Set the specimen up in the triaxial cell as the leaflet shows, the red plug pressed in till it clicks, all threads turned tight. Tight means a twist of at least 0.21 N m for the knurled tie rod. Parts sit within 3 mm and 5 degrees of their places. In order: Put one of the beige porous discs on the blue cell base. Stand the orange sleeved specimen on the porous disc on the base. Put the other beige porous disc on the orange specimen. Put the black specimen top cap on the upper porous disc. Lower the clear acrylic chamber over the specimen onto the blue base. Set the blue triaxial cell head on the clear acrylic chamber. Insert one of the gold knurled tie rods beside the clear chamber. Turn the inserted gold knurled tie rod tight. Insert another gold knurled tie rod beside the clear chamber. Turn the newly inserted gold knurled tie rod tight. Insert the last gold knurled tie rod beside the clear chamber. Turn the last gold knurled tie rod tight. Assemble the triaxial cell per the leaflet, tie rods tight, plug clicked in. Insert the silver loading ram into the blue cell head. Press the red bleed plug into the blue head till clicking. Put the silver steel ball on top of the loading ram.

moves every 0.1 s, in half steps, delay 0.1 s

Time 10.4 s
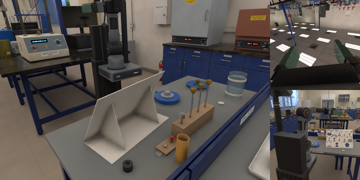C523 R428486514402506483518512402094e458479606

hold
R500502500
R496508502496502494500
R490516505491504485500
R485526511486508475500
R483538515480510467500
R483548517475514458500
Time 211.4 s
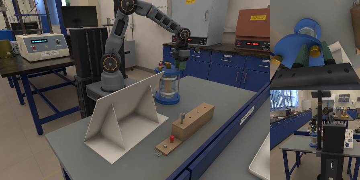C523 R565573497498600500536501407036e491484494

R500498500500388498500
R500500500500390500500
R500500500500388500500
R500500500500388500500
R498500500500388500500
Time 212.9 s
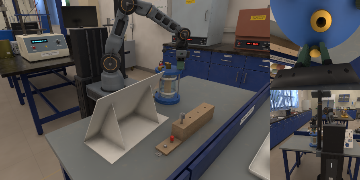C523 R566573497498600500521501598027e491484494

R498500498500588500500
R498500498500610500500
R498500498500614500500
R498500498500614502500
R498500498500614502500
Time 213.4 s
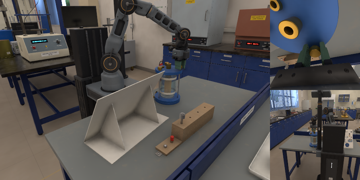C523 R566573497498600500586502551027e491484494

R498500498500614500500
R498500498500616500500
R498500498500616502500
R498500498500614500500
R498500498500614500500
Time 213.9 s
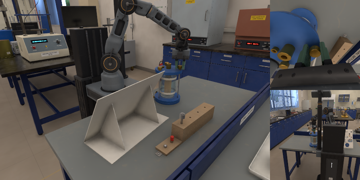C523 R566573497498600500588501452027e491484494

R498500498500614502500
R498500498500614500500
R498500498500612500500
R498500498502616500500
R498500498502616500500
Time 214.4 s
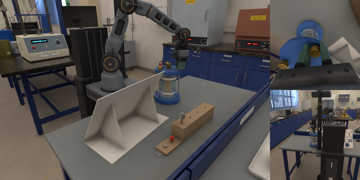C523 R566573497498600499505499400027e491484494

R498500498500614500500
R498500498500612500500
R498500500502614500500
R498500500502614500500
R498500498500614500500
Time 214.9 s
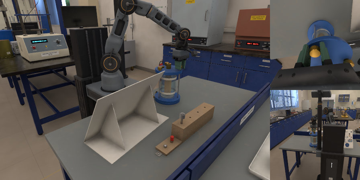C523 R566573497498600499417498444027e491484494

R498500498500614500500
R498500498500614500500
R498500498500616500500
R498500500500614500500
R498500500500612500510
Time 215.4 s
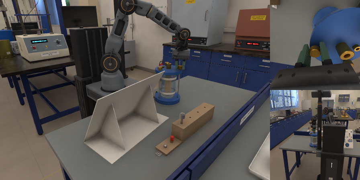C523 R566573497498600499406498534027e491484494

R498500500502612500509
R498500498502608500500
R498500498500568500500
R500500500
R502500502500504500500
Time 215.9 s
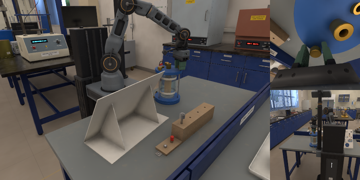C523 R565573497498600500469500595036e491484494

R500500500
hold
hold
hold
R500500500500454500500
R500500500500408500500
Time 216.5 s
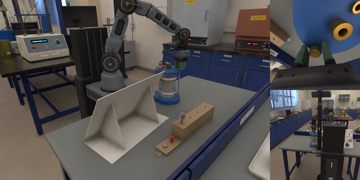C523 R565573497498600500470500595036e491484494

R500500500500390500500
R500500500500388500500
R500500500500390500500
R500500500500390500500
R500500500500388500500
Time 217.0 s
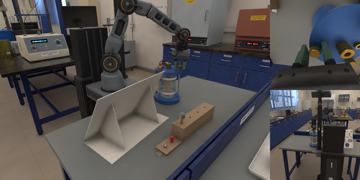C523 R565573497498600500405498532036e491484494

R500500500500390500500
R500500500500390500500
R500498500500388500500
R500498500500388500500
R500500500500388500500
